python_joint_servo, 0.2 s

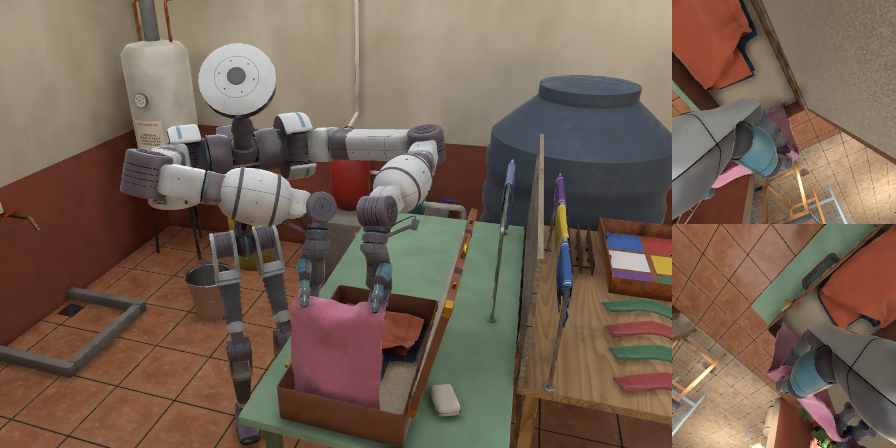R joints 128 17 -110 99 70 -84 -71, 786 -8 338, 87 -40 -30, -27 12 -96, 0, tips 21 48 154, 27 69 156, 5 61 155. L joints 122 44 -103 95 84 -50 -157, 895 136 352, 82 -50 -29, 25 -15 96, 0, tips 21 -47 153, 31 -62 155, 5 -60 154. Torso joints 495. Base. Camera 1891 -312 1114, -85 30 -44, 34 94 -2
right.servo_j([2.242, 0.301, -1.916, 1.729, 1.214, -1.458, -1.242])
right.gripper.move(0.000)
right.move_thumb(0.021, 0.048, 0.154)
right.move_index(0.027, 0.069, 0.156)
right.move_middle(0.005, 0.061, 0.155)
left.servo_j([2.131, 0.770, -1.794, 1.650, 1.465, -0.879, -2.736])
left.gripper.move(0.000)
left.move_thumb(0.021, -0.047, 0.153)
left.move_index(0.031, -0.062, 0.155)
left.move_middle(0.005, -0.060, 0.154)
torso.move(0.495)
base.move(0.000, 0.000, 0.000)

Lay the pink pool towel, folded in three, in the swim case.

right.servo_j([2.238, 0.289, -1.921, 1.745, 1.227, -1.457, -1.215])
right.move_thumb(0.025, 0.083, 0.139)
right.move_index(0.029, 0.045, 0.145)
right.move_middle(0.007, 0.050, 0.148)
left.servo_j([2.126, 0.795, -1.799, 1.678, 1.460, -0.886, -2.734])
left.move_thumb(0.025, -0.077, 0.140)
left.move_index(0.028, -0.040, 0.144)
left.move_middle(0.007, -0.051, 0.149)
torso.move(0.494)
